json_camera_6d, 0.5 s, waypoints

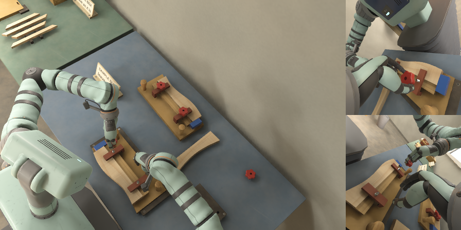R -107 189 1191, -5 51 86, -64 -68 36, 34, tips 13 16 105, 17 63 106, 3 62 105. L -228 99 1238, -5 51 86, -22 -85 48, 23, tips 13 -14 104, 14 -61 105, 5 -38 53. Base. Camera 2066, 5 -51 -86
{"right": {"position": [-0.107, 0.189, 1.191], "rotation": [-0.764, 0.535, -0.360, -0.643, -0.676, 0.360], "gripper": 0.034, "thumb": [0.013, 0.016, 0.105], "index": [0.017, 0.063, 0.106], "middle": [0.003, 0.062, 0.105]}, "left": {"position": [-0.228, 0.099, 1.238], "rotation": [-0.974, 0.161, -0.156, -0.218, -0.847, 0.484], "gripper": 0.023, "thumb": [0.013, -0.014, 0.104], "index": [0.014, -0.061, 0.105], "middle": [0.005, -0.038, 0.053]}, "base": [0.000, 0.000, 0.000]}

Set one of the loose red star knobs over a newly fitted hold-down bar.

{"right": {"position": [-0.107, 0.189, 1.191], "rotation": [-0.764, 0.535, -0.360, -0.643, -0.676, 0.360], "gripper": 0.034, "thumb": [0.013, 0.016, 0.105], "index": [0.017, 0.063, 0.106], "middle": [0.003, 0.062, 0.105]}, "left": {"position": [-0.230, 0.122, 1.257], "rotation": [-0.985, 0.111, -0.133, -0.163, -0.853, 0.496], "gripper": 0.008, "thumb": [0.015, -0.021, 0.103], "index": [0.013, -0.055, 0.104], "middle": [0.005, -0.038, 0.053]}, "base": [0.000, 0.000, 0.000]}
